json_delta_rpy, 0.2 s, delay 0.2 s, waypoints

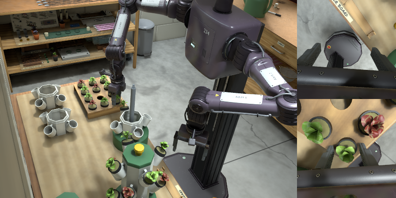R 414 -254 69, 0 0 -100, -72 -69 0, 55. L 324 304 189, 0 0 -100, 69 -72 0, 110. Base. Camera 926 983 1138, -39 -68 -62, -89 44 8

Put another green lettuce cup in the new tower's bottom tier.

{"right": {"position": {"x": -0.2, "y": -0.7, "z": -5.2}, "rotation": {"roll": 0.5, "pitch": -0.1, "yaw": 0.0}, "grip": 0.45}, "left": {"position": {"x": -0.3, "y": -0.6, "z": -0.6}}, "base": {"forward": -0.3, "left": 0.5, "turn_left": 0.0}}
